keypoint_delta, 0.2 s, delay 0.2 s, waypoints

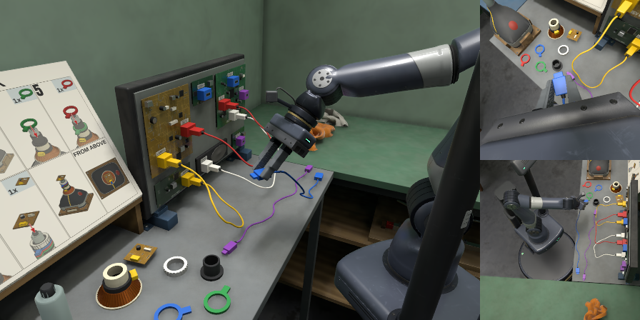R 49 333 635, -59 76 -27, -44 -3 89, 25. Camera 552, 0 44 90, 100 0 0

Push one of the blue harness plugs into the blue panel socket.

R478432537468497564501498524
